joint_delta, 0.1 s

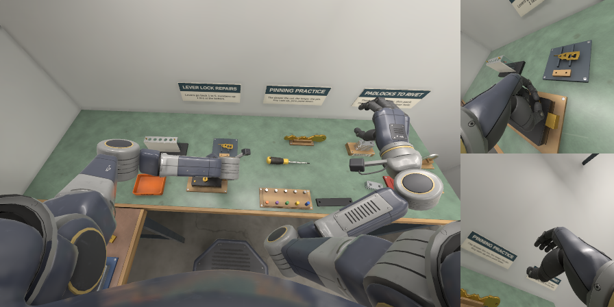R joints -38 17 89 123 50 -66 -53, 479 -358 354, 77 -4 -64, 64 -3 77, 50, tips 15 14 124, 21 79 126, 4 79 125, -12 80 122, -28 82 109. L joints 17 55 -111 82 24 -89 126, 449 86 36, 0 0 -100, -74 -67 0, 0, tips 18 -36 106, 20 -54 108, 7 -45 62, -10 -43 56, -22 -42 51. Torso joints 772. Base. Head 3 58. Camera 102 3 739, 53 3 -85, 5 -100 0

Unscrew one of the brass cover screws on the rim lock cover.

R502501498501499499501500t500500500i500500500m500500500r500500500l500500499 L409460633385558386640500t500501500i500499500m500500500r500500500l500500500 B500500500
